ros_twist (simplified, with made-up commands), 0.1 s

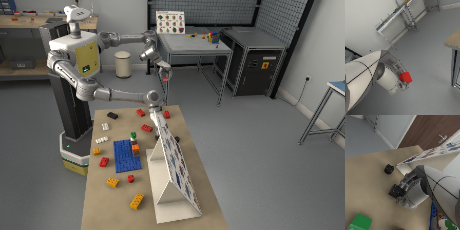R 833 -288 23, -1 0 -100, 78 -63 0, 25, tips 15 29 134, 26 70 135, 6 71 135, -11 44 65. L 625 254 97, 0 0 -100, -92 -39 0, 25, tips 15 -29 133, 26 -70 135, 7 -70 135, -11 -47 60. Base. Camera 1192 -1178 884, -26 76 -59, 93 37 7

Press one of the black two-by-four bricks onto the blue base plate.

right_twist: {linear: {x: 0.012, y: 0.060, z: 0.101}, angular: {x: 0.00, y: 0.01, z: 0.48}}
right_gripper: {position: 0.011}
right_thumb: {thumb_x: 0.000, thumb_y: 0.000, thumb_z: 0.000}
right_index: {index_x: 0.000, index_y: 0.000, index_z: 0.000}
right_middle: {middle_x: 0.000, middle_y: 0.000, middle_z: 0.000}
right_ring: {ring_x: 0.000, ring_y: 0.000, ring_z: 0.000}
left_twist: {linear: {x: 0.000, y: 0.000, z: 0.000}, angular: {x: 0.00, y: 0.00, z: 0.00}}
left_gripper: {position: 0.010}
left_thumb: {thumb_x: 0.000, thumb_y: 0.000, thumb_z: 0.000}
left_index: {index_x: 0.000, index_y: 0.000, index_z: 0.000}
left_middle: {middle_x: 0.000, middle_y: 0.000, middle_z: 0.000}
left_ring: {ring_x: 0.000, ring_y: 0.000, ring_z: 0.000}
cmd_vel: {linear: {x: 0.000, y: 0.000}, angular: {z: 0.00}}
